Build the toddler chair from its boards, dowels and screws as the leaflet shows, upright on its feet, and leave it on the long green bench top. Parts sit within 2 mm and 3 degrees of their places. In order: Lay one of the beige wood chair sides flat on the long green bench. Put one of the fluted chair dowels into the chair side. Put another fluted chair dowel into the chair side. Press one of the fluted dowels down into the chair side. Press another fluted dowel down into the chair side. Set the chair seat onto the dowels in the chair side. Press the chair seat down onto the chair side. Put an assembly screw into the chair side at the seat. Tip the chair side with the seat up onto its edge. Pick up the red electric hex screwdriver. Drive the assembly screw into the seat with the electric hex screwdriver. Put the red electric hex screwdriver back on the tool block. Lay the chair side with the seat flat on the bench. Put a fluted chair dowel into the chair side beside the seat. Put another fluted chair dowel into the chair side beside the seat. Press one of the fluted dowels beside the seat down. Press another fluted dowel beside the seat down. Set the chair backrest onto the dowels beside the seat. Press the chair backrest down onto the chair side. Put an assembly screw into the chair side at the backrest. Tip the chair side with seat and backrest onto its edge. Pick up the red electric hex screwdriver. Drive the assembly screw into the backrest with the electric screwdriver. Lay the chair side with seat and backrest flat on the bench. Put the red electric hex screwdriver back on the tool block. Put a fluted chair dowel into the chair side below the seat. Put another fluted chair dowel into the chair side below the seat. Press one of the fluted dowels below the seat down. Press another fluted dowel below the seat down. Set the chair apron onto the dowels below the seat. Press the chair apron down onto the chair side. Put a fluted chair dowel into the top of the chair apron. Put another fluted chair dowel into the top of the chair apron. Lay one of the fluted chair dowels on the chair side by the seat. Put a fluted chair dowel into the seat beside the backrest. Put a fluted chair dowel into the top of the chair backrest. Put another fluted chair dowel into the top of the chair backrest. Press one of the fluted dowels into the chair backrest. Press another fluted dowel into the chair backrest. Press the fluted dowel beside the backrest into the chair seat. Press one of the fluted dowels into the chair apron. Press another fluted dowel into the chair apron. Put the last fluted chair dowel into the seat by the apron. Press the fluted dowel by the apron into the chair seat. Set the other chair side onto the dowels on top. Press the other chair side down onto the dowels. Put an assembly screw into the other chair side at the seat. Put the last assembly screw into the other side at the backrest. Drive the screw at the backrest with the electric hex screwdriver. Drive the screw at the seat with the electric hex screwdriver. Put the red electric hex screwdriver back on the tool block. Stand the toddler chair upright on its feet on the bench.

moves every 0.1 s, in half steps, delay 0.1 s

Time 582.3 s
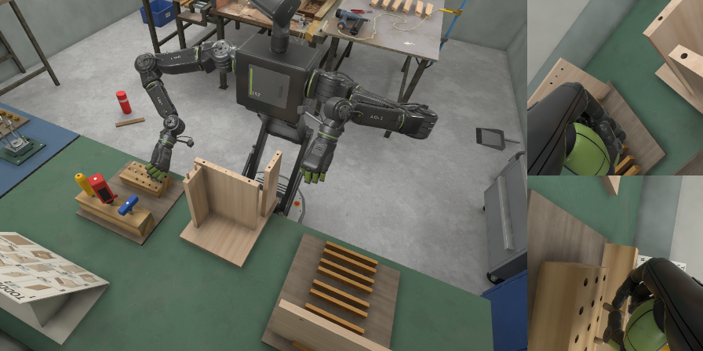C551 R402726426429564472535499406000t517536605i519554607m507545564r490542557l478541552e393670525 L545675389509600495557499582000t521456581i518453624m506457574r491460566l478461560e629645424

R499500502
R497504501
R496508499
R496510499
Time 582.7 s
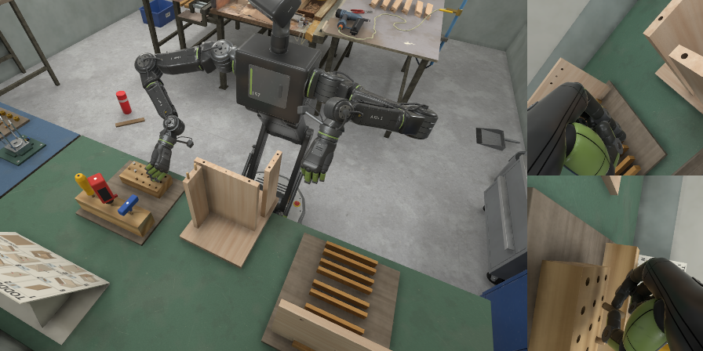C551 R402727426429565472535499406000t518536605i519554607m507545564r490542557l478541552e393670525 L545675389509600495557499582000t521456581i518453624m506457574r491460566l478461560e629645424

R497510501
R499506502
R501504503499500502500
R503506503
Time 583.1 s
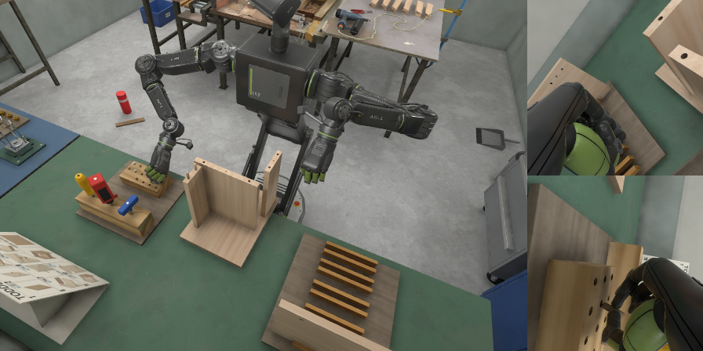C551 R401729426429565473535499406000t518536605i519554607m507545564r490542557l478541552e393671524 L545675389509600495557499582000t521456581i518453624m506457574r491460566l478461560e629645424

Rt499503499
R502502501
hold
hold
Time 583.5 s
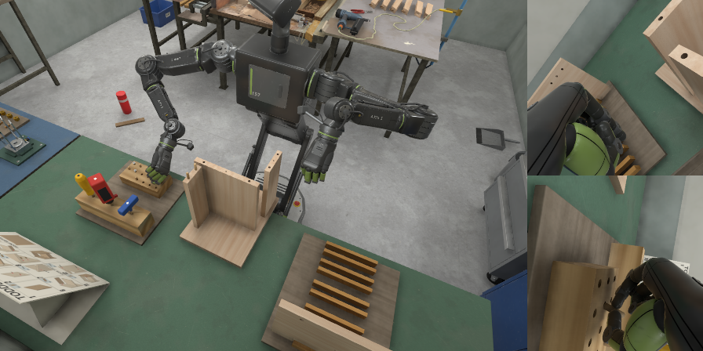C551 R401730426428564472535499406000t517536605i519554607m507545564r490542557l478541552e393672524 L545675389509600495557499582000t521456581i518453624m506457574r491460566l478461560e629645424

hold
R503498503
R506498507
R506498507
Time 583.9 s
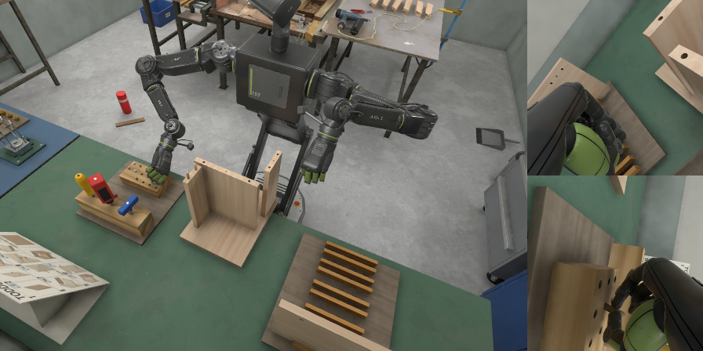C551 R402730426428564472535499406000t517536605i519554608m507545564r490542557l478541552e393672524 L545675389509600495557499582000t521456581i518453624m506457574r491460566l478461560e629645424

R507496505
R507496505
R505498504
R505500504
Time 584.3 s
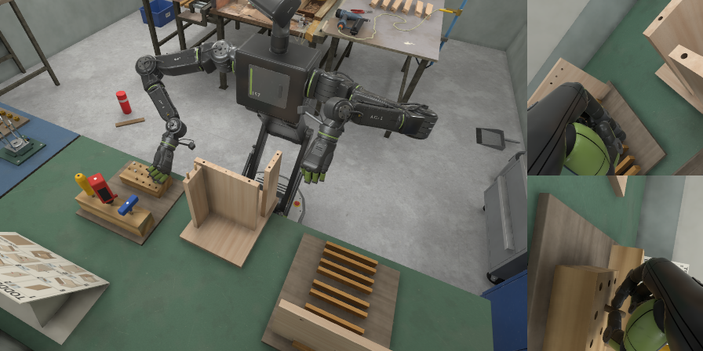C551 R403730427428564472535499406000t517536606i519554608m507545564r490542557l478541552e393672524 L545675389509600495557499582000t521456581i518453624m506457574r491460566l478461560e629645424

hold
R503502503
R501504503
hold
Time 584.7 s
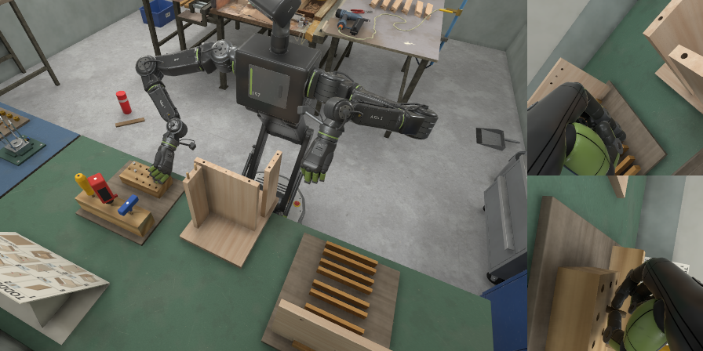C551 R403731427428564472535499406000t517536606i519554608m507545564r490542557l478541552e393672524 L545675389509600495557499582000t521456581i518453624m506457574r491460566l478461560e629645424

hold
hold
Rt501503499
hold
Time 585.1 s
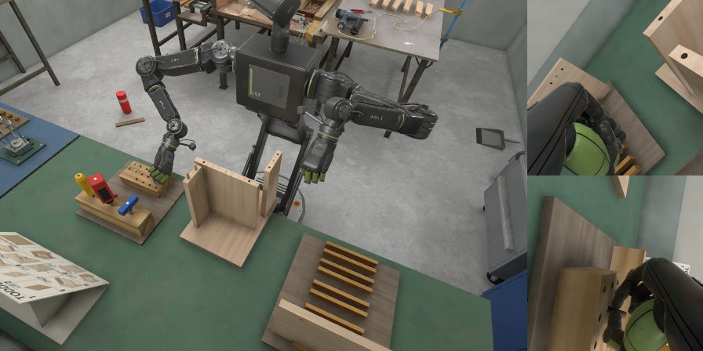C551 R403731427428564472535499406000t517536606i519554608m507545564r490542557l478541552e393673524 L545675389509600495557499582000t521456581i518453624m506457574r491460566l478461560e629645424

hold
hold
hold
R502500501
